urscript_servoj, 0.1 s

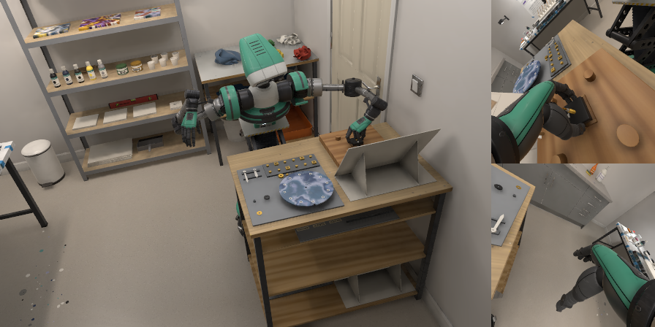R joints -11 66 76 135 -103 114 -141, 331 -433 181, 0 0 -100, 91 -43 0, 96, tips 15 -12 123, 21 106 124, 4 106 125, -13 107 122, -28 104 102. L joints 92 74 -67 83 122 -94 -77, 493 374 60, -1 0 -100, 0 100 0, 50, tips 16 -13 124, 24 -78 125, 6 -78 125, -10 -43 56, -22 -42 51. Torso joints 158. Base. Camera 2095 -438 1246, -80 11 -59, 22 97 -12
servoj([-0.1886, 1.1579, 1.3261, 2.3630, -1.7904, 1.9945, -2.4630]) # right
rq_move(0) # right
set_thumb([0.015, -0.012, 0.123]) # right
set_index([0.021, 0.106, 0.124]) # right
set_middle([0.004, 0.106, 0.125]) # right
set_ring([-0.013, 0.107, 0.122]) # right
set_little([-0.028, 0.104, 0.102]) # right
servoj([1.6075, 1.2872, -1.1780, 1.4435, 2.1313, -1.6446, -1.3406]) # left
rq_move(121) # left
set_thumb([0.016, -0.013, 0.124]) # left
set_index([0.024, -0.078, 0.125]) # left
set_middle([0.006, -0.078, 0.125]) # left
set_ring([-0.010, -0.043, 0.056]) # left
set_little([-0.022, -0.042, 0.051]) # left
set_torso([0.158])
set_base([0.000, 0.000, 0.0000])

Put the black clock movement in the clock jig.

servoj([-0.1886, 1.1588, 1.3258, 2.3633, -1.7902, 1.9944, -2.4619]) # right
servoj([1.6076, 1.2842, -1.1780, 1.4358, 2.1295, -1.6480, -1.3451]) # left
rq_move(161) # left
set_thumb([0.017, -0.037, 0.120]) # left
set_index([0.023, -0.065, 0.123]) # left
set_middle([0.006, -0.067, 0.123]) # left
set_ring([-0.011, -0.043, 0.056]) # left
set_base([0.000, 0.000, -0.0006])
